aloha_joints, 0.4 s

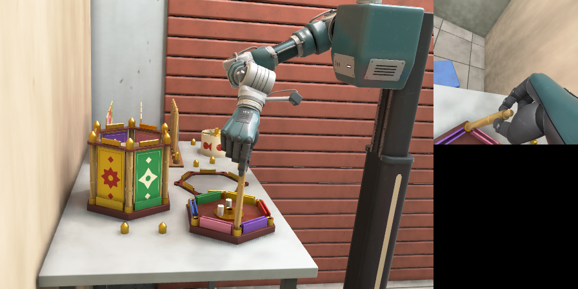R joints 64 0 -86 90 45 -61 28, 441 274 183, 4 0 -100, 45 89 2, 4, tips 18 32 124, 18 57 126, 7 45 62, -11 43 56, -22 42 50. Torso joints 777. Base. Camera 666 1198 514, -17 -95 -28, -99 15 7
[1.125, -0.003, -1.494, 1.570, 0.786, -1.062, 0.495, 0.04, 0.018, 0.032, 0.124, 0.018, 0.057, 0.126, 0.007, 0.045, 0.062, -0.011, 0.043, 0.056, -0.022, 0.042, 0.050, 0.777, 0.000, 0.000, 0.000]

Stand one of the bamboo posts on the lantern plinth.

[1.109, -0.003, -1.503, 1.558, 0.772, -1.047, 0.493, 0.00, 0.020, 0.048, 0.119, 0.019, 0.040, 0.119, 0.007, 0.045, 0.062, -0.010, 0.043, 0.056, -0.022, 0.042, 0.050, 0.777, 0.000, 0.000, 0.000]
